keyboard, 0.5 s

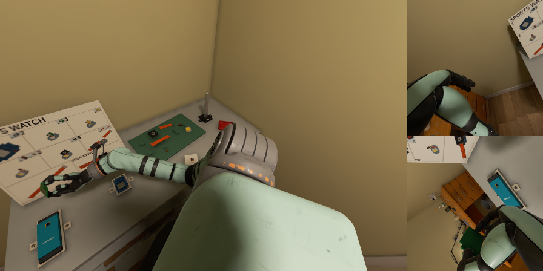R -442 422 151, -64 -53 -56, -44 84 -31, 22, tips 14 15 91, 14 61 92, 6 37 55. L -513 183 -209, 0 100 0, 92 0 -39, 81, tips 13 10 103, 18 -89 104, 3 -90 105. Base. Head -67 46. Camera 1440, 4 74 68, 100 -6 0

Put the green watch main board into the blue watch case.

R> a1 r3 s3 k1 x4
